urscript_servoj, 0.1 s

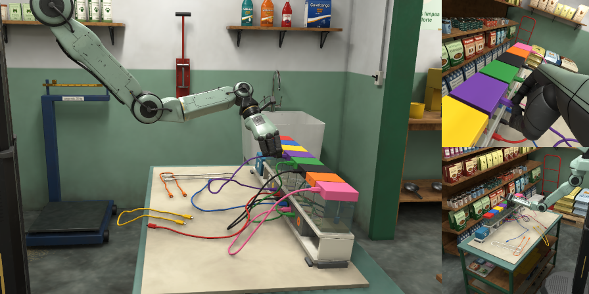R joints 3 36 67 -43 -89 99, 750 -185 204, 31 -13 -94, -20 -98 7, 0, tips 19 46 129, 25 63 132, 9 54 75, -14 52 67. Torso joints 821. Base. Camera 32 -1440 595, 37 90 -24, 93 -37 2
servoj([0.0539, 0.6213, 1.1652, -0.7503, -1.5611, 1.7345])
rq_move(255)
set_thumb([0.019, 0.046, 0.129])
set_index([0.025, 0.063, 0.132])
set_middle([0.009, 0.054, 0.075])
set_ring([-0.014, 0.052, 0.067])
set_torso([0.821])
set_base([0.000, 0.000, 0.0000])

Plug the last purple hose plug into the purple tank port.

servoj([0.0480, 0.5834, 1.2281, -0.7510, -1.5747, 1.7236])
set_thumb([0.027, 0.074, 0.109])
set_index([0.032, 0.035, 0.108])
